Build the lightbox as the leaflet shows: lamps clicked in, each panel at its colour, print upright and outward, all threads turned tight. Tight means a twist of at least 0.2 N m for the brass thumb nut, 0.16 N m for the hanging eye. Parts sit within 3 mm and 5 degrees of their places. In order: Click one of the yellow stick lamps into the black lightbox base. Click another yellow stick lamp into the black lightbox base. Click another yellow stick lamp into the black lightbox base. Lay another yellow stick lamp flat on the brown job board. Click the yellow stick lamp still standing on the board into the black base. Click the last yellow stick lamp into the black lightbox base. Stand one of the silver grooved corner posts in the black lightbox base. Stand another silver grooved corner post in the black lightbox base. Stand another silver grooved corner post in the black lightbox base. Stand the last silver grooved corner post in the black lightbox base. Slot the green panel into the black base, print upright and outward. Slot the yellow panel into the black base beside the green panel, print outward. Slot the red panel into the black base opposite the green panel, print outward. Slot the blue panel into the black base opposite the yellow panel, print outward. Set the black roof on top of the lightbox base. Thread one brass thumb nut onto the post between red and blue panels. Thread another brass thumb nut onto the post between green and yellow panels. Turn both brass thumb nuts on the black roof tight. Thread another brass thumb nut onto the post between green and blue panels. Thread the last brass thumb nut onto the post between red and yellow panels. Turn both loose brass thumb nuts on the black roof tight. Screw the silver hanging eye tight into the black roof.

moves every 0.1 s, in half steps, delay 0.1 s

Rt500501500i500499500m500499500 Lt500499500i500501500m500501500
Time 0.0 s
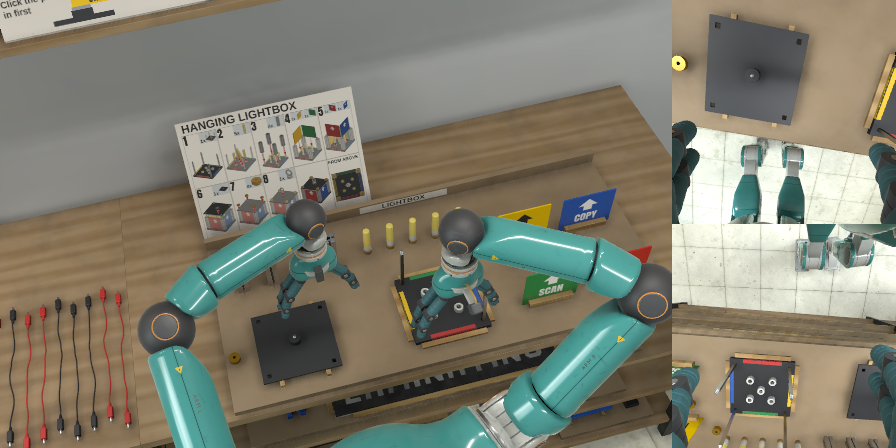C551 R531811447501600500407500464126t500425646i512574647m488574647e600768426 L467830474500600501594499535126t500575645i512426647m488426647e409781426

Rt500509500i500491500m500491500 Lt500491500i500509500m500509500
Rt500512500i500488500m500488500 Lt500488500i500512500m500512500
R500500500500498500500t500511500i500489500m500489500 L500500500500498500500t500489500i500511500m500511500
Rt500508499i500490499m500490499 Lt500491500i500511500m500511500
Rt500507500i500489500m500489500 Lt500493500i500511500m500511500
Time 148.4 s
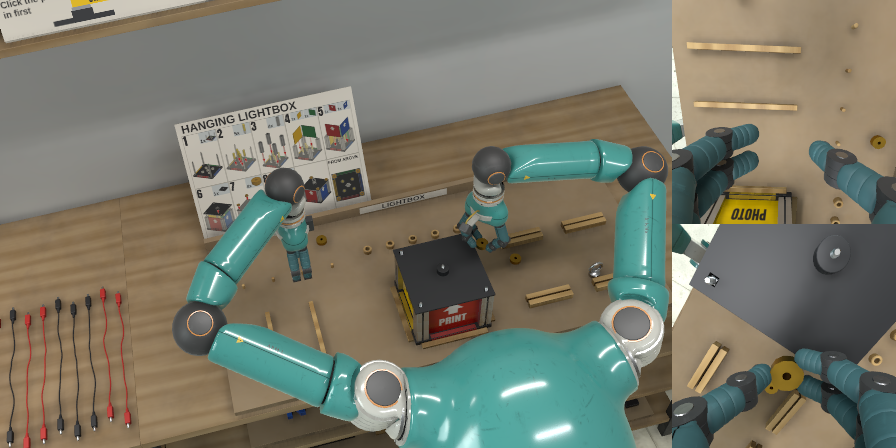C551 R551840506500600501413500550017t500483645i512516646m488517647e624797515 L455835498500600501479499598038t500528645i512473647m488473647e420792434

R499494436500424500500t500504499
R499496439500426500500t500503499i500498500
R500496442498430499500m500498499
R502496454498444499500e483498501
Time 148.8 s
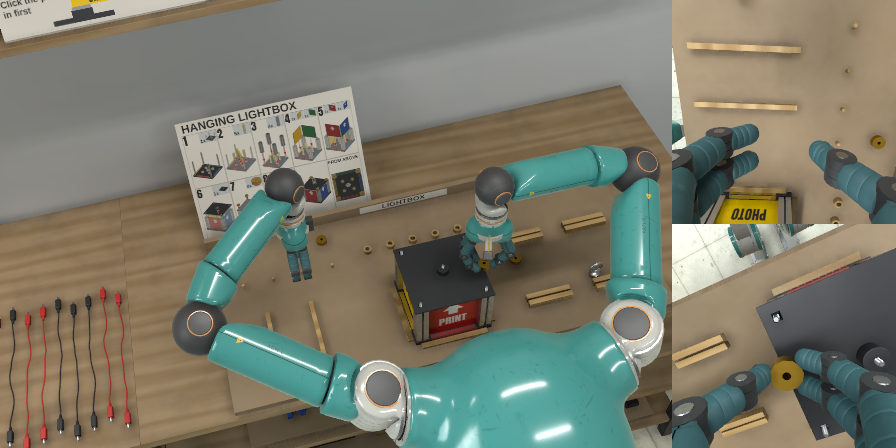C551 R551839493501600501400501497017t500483646i512517647m488517647e620798516 L455835498500600501479499598038t500528645i512473647m488473647e420792434

R501498468500462500500
R500498484500480500500t500502499i500498499
hold
hold
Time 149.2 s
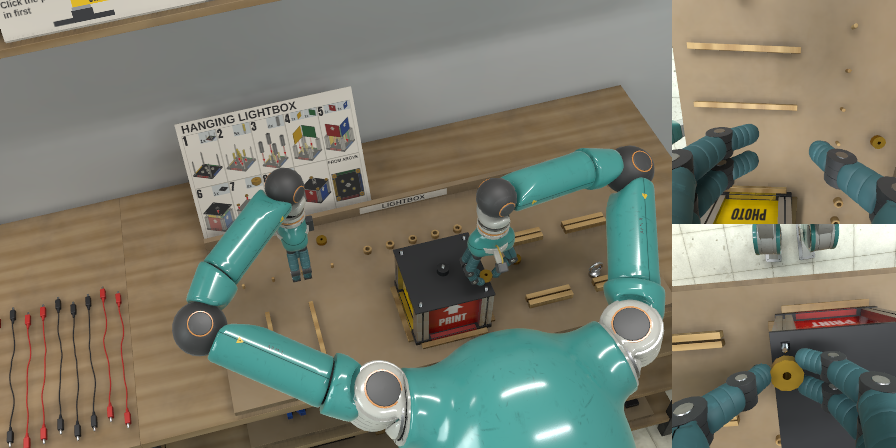C551 R551839488501600501402501479018t500482645i512517647m488517647e618798516 L455835498500600501479499598038t500528645i512473647m488473647e420793434

Rt500503499
R500502500t500505498i500497499m500497499
R501506494
R503512490m500496499
R503516490t500505499i500496499
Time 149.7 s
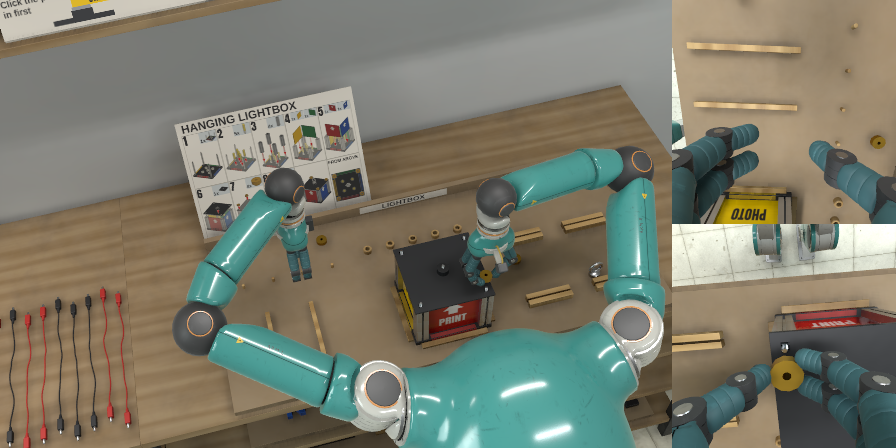C551 R552840488501600501402501479017t500483645i512517647m488517647e618798517 L455835498500600501478499598038t500528645i512473647m488473647e420793434

R501516494
R499516497
R501518498t500505498
R500516500t500504498i500497499m500497499
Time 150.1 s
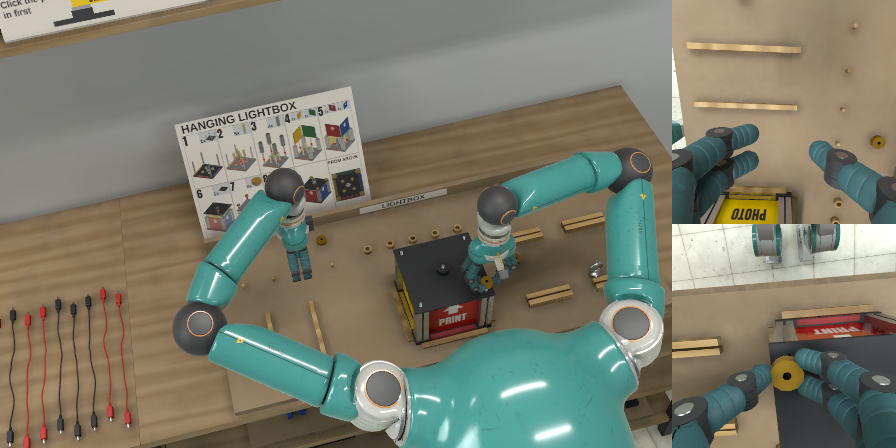C551 R552844487501600501402501479017t500483645i512516647m488517647e618800517 L455835498500600501478499598038t500528645i512473647m488473647e420793434

R500514500t500503499
R500508500
hold
Rt500505498
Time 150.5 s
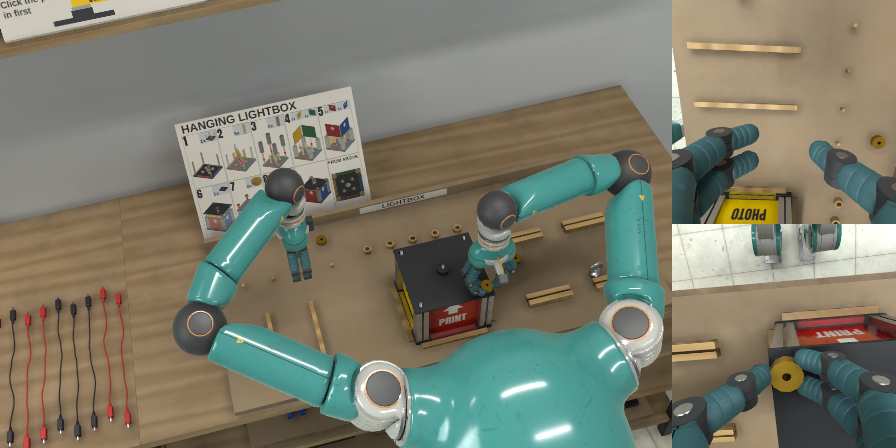C551 R552846487501600501402501479017t500483645i512516646m488517646e618801517 L455835498500600501478499598038t500528645i512473647m488473647e420793434

hold
L500502504500498500500t500503500i500497500m500497500
Ri500497499 L502514520500490500500
Rt500505498i500496499m500497499 L505528543500482500500e509498531
Rt500506498 L508546568500470500500e518500552
Rm500496499 L510558585500462500500
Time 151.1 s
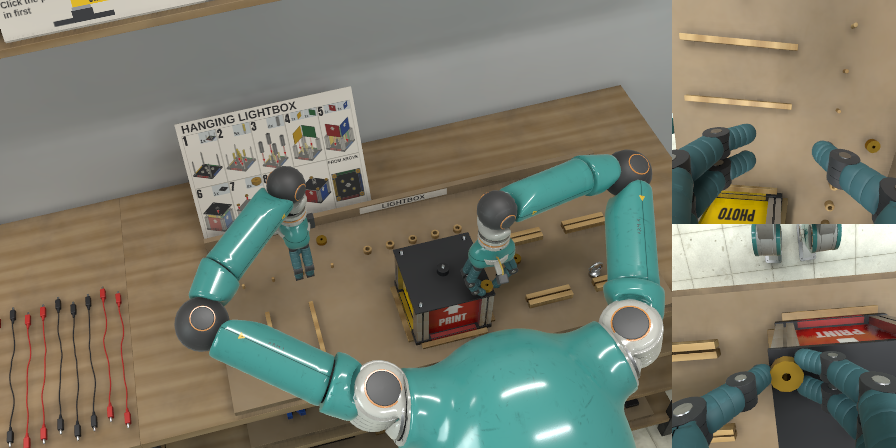C551 R552846487501600501402501479016t500483645i512516646m488517646e618801517 L456839504500600501469499595043t500531645i512470647m488470647e422793441

Rm500497500 L510566592500458500500
Rm500497499 L511566598502456501500
L511564598502456501500
L511566598502456501500
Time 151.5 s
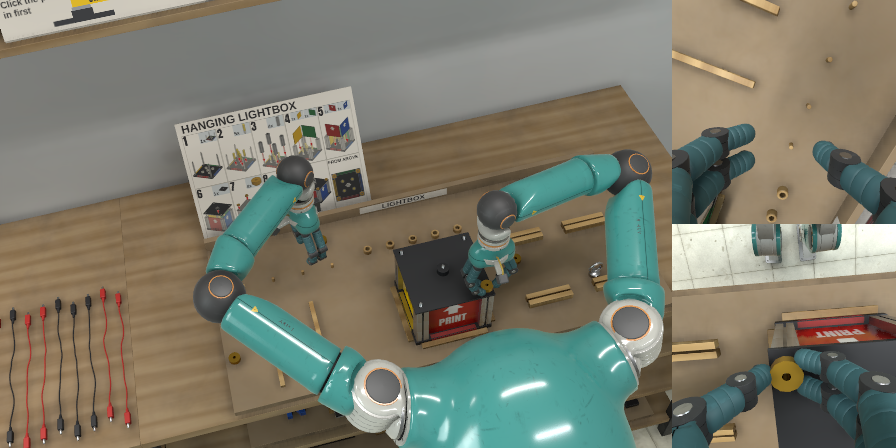C551 R552846487501600501402501479016t500483645i512516646m488517646e618801517 L459852524500600500441500581044t500531645i512470647m488470647e430797458

L509564594503456499500
L509560590503460499500
L507548570502468501500e550520556
L506532548502478501500e535516535
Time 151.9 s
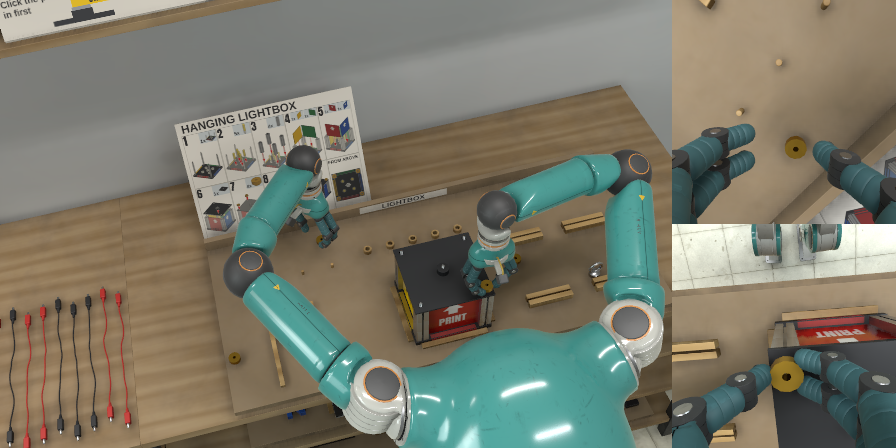C551 R552846487501600501402501479016t500483645i512516646m488517646e618801517 L461866544500600500420500560044t500531645i512470647m488470647e441804473

L503514525502488501500e519510516
Rm500497500 L500506507502496501500
Rt500505499i500497499m500498500
Ri500496499m500497500
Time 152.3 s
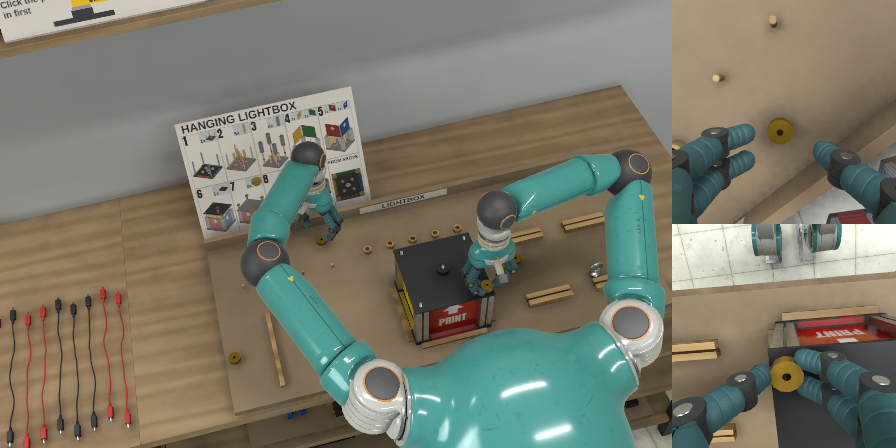C551 R552846487501600501402501479016t500483645i512516646m488517646e618801517 L462869548500600501415500553044t500531645i512470647m488470647e443805475

Rt500506498 L500502500t500496500i500504500m500504500
Rt500505498m500497499 L502514501i500505500m500505500
Ri500497499m500498499 L502526501t500496500i500505500m500505500
Rt500504499 L502532501t500500501i500501500m500501500
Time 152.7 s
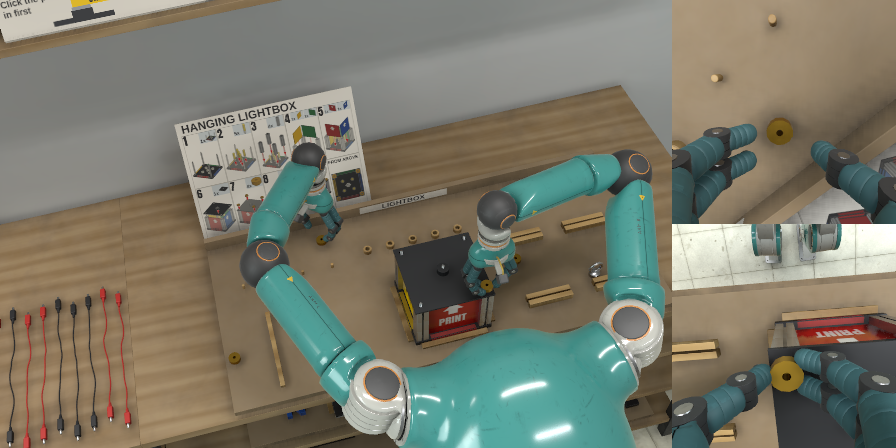C551 R552846487501600501402501479016t500483645i512516646m488517647e618801517 L462871548500600501415499553037t500528645i512473647m488473647e443807476

Ri500498499 L500532500501500498500t500495499i500504499m500504499
Ri500497499 L501530498t500498500i500502500m500502500
L500524500t500495499i500504499m500504499
L500514500t500501500i500499500m500499500
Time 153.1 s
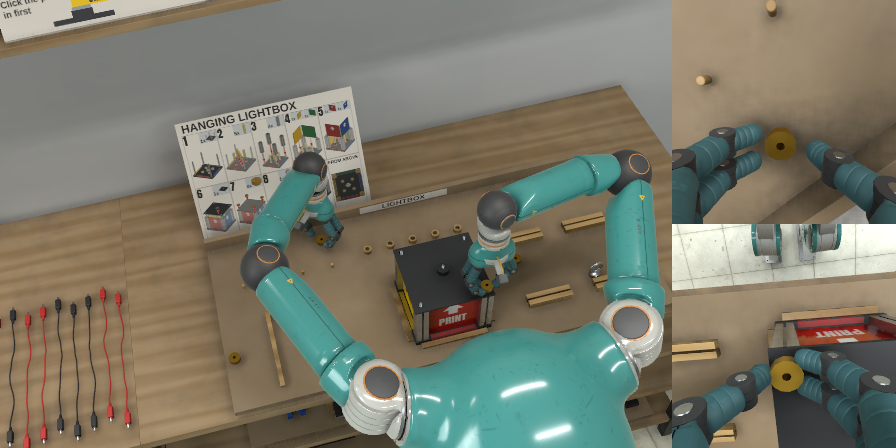C551 R552846487501600501402501479017t500483645i512516646m488517646e618801517 L462877548500600501415500553031t500525645i512476646m488476646e443810476

Lt500496499i500503499m500503499
Lt500501501i500499501m500499501
hold
Lt500498501i500502501m500502501
Lt500495500i500504500m500504500
Li500505500m500505500
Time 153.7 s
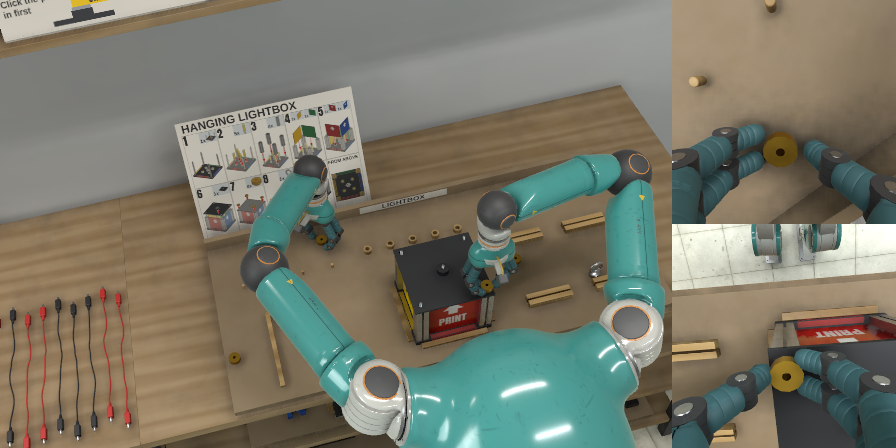C551 R552846487501600501402501479017t500483645i512516646m488517646e618801517 L462878548500600501415500553026t500522646i512478647m488478647e443810476

Lt500495500i500505500m500505500
Lt500496499i500503499m500503499
Lt500489496i500508497m500509497
L500500500t500486494i500511496m500511496
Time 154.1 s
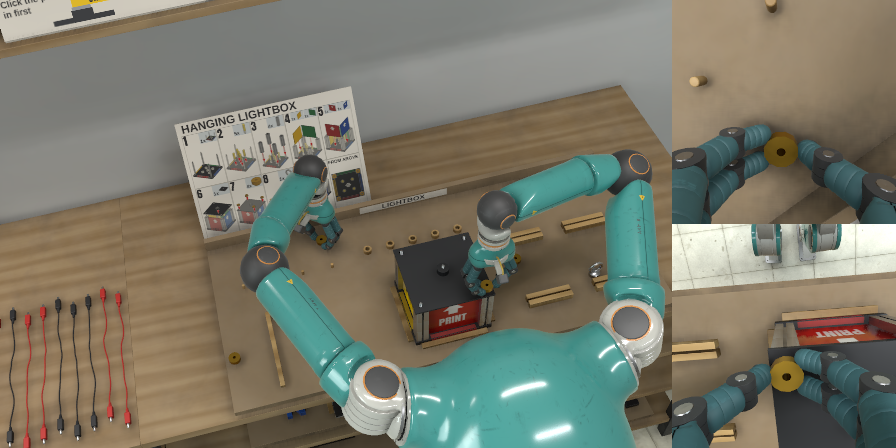C551 R552846487501600501402501479017t500483645i512516646m488517646e618801517 L462878548500600501415500553018t500517645i512483646m488482646e443810476

L500490500t500488495i500509497
L504480498500496500500t500490496m500509497
L524466484500488500500m500508498
L547454468500478500500t500491497i500508498
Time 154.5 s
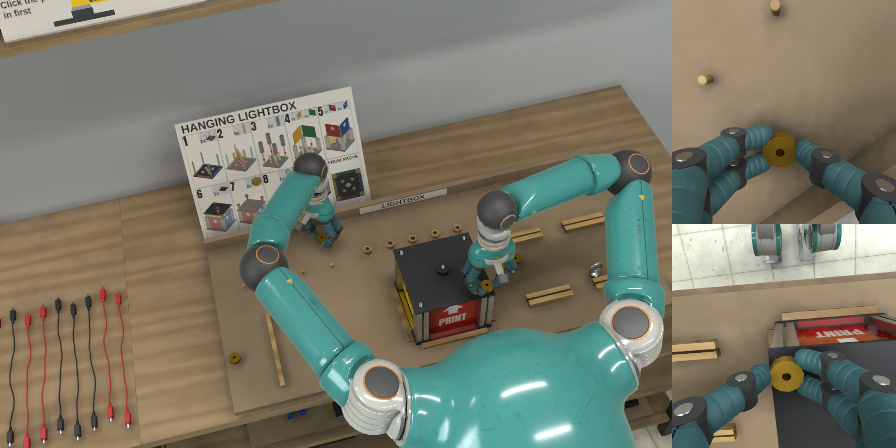C551 R552846487501600501402501479017t500483645i512516646m488517646e618801517 L464875547500600501413500550016t500516644i512483646m488483646e442808475

L566440456500468500500
L577434446500462500500i500507498
L579430442498460499500t500492497m500507498
L581430443498460499500i500506498m500506498
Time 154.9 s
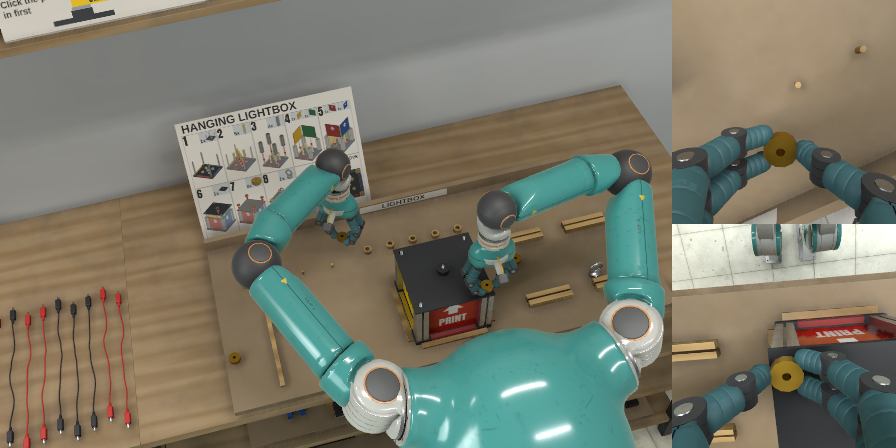C551 R552846487501600501402501479017t500483645i512516646m488517646e618801517 L478863537500600502404499529016t500516645i512484646m488483646e441800472

L582430442498458499500t500493497i500505498m500505498e513448489
L583430443498458499500t500494498e520448493
L581434443498460499500e524452496
Rt500504499i500498500m500499500 L577442446498462499500
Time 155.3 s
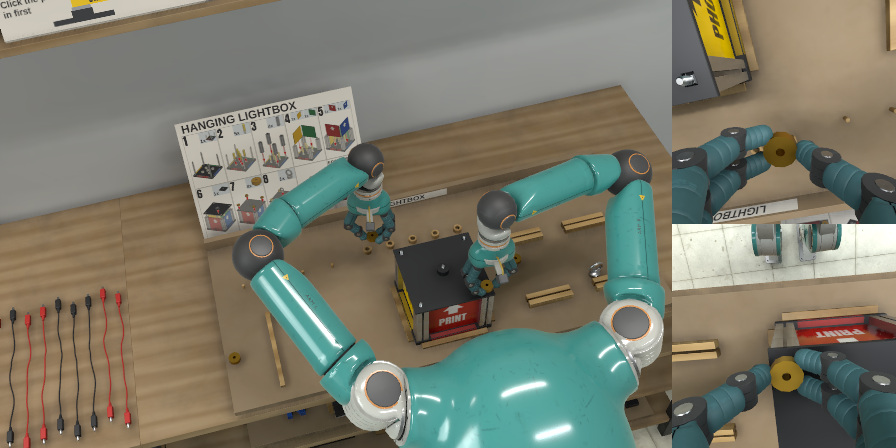C551 R552846487501600501402501479017t500483645i512516646m488517646e618801517 L497846523500600501400500496016t500517645i512483646m488483646e444787469

L561458457500468500500
Ri500497499 L546472469500478500500
Rm500498500 L524486484498488499500
hold
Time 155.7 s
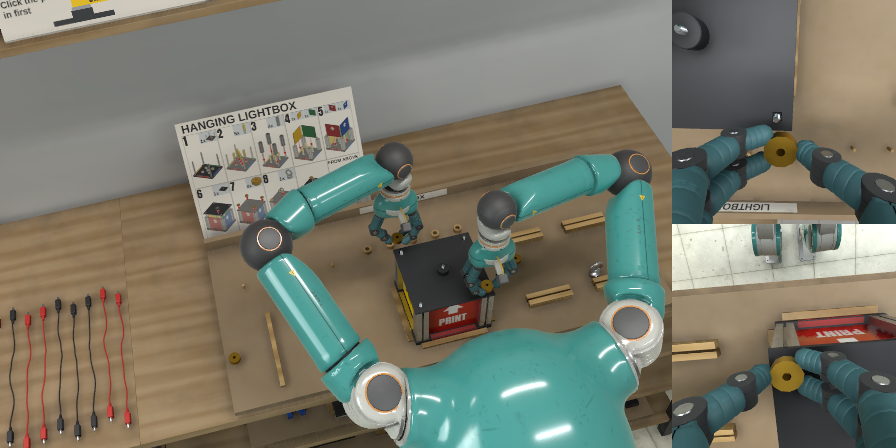C551 R552846487501600501402501479017t500483645i512516646m488517647e618801517 L508839515500600502402500478016t500517645i512483646m488483646e448782469

Ri500498499
Rm500499500
Rt500503499 L501502498
L502506492
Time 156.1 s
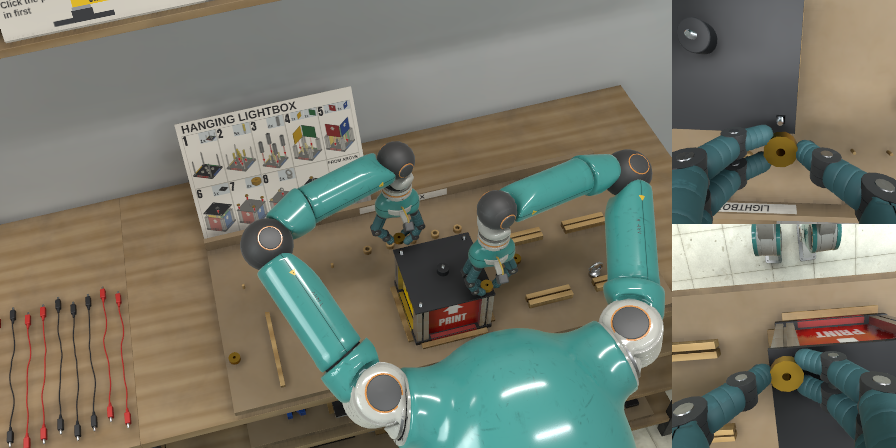C551 R552846487501600501402501479017t500483645i512516646m488517647e618801517 L508839515500600501402500478016t500517645i512483646m488483646e448782469

L505510487
L504514489
L504516493
L501518498
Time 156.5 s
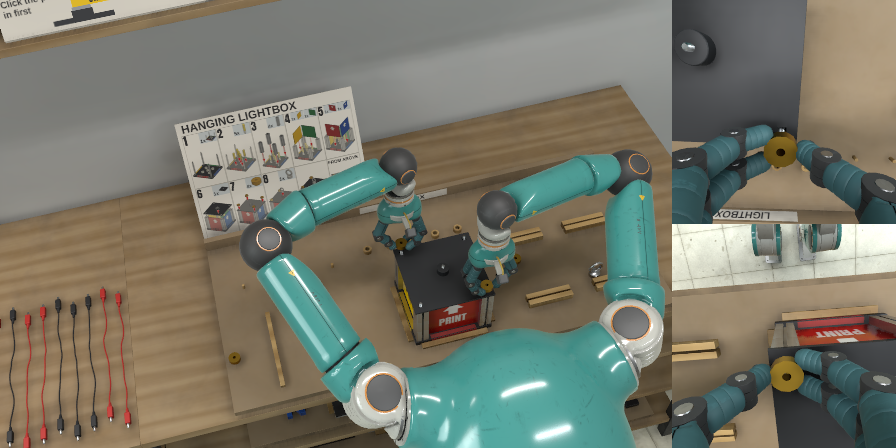C551 R552846487501600501402501479017t500483645i512516646m488517647e618801517 L509842513500600501402500478016t500517645i512483646m488483646e448783469

L500516500
L500516500
L500514500
hold
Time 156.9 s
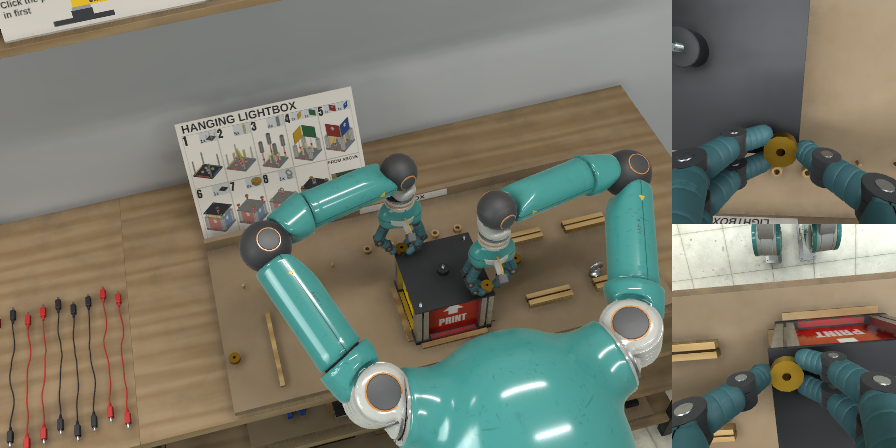C551 R552846487501600501402501479017t500483645i512516646m488517647e618801517 L509845513500600501402500478016t500517645i512484646m488483646e447784469

hold
hold
R500502500500522500500 L500500500500522500500
R501502498498548499500e507488497 L500500500498548499500
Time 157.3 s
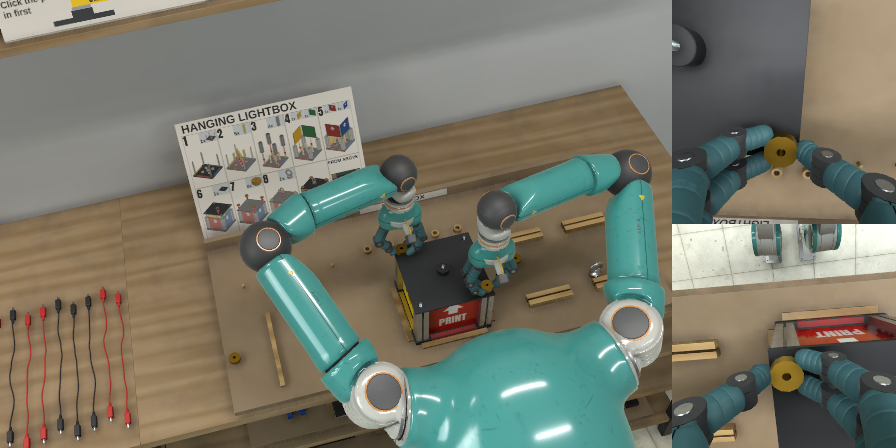C551 R552846487501600501401501485017t500483645i512516646m488517647e618801517 L509846513500600501401500484016t500517645i512484646m488483646e447784469

R499500497500576500500 L500500500498576499500
R499500497500600500500e510472492 L500502500500600500500
R499500497500610500500 L500502500502610501500
R498500499500610500500e507470488 L502500501500612500500e499516509
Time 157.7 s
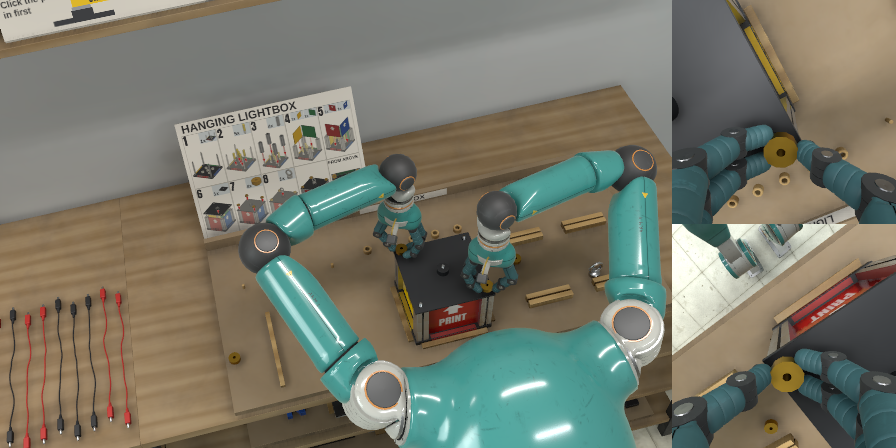C551 R552846486501600500413501550017t500483645i512516646m488518647e620796516 L509846513501600501413500549016t500517645i512484646m488483646e446788471

R498502499500612500500i500498500m500497499 L502500501499612502500
R498500499500612500500e509470489 L503500499500612500500
R498500499500610500500 L503502499500612500500
R498502499500612500500e504470486 L501502498500612500500t500492497m500504499e499512506
